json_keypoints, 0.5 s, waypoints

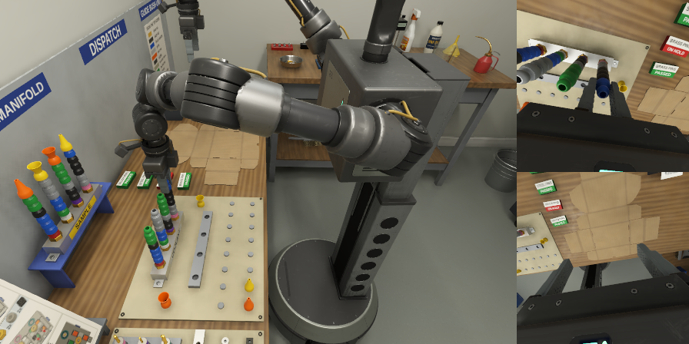R 557 -288 395, 0 0 -100, 0 -100 0, 110. L 604 136 169, 0 0 -100, -5 -100 0, 23. Base. Camera 379 735 726, -4 -76 -65, -100 4 2
{"right": {"points": [556.8, -287.8, 514.6, 556.7, -222.9, 394.6, 556.6, -352.9, 394.6]}, "left": {"points": [603.5, 136.4, 289.2, 602.5, 114.4, 169.3, 604.7, 157.5, 169.1]}, "base": [0.0, 0.0, 0.000]}

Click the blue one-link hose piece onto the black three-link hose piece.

{"right": {"points": [556.5, -287.9, 514.9, 556.3, -223.0, 394.9, 556.2, -353.0, 394.9]}, "left": {"points": [603.7, 135.9, 289.0, 602.4, 107.8, 169.0, 605.2, 163.8, 169.0]}}
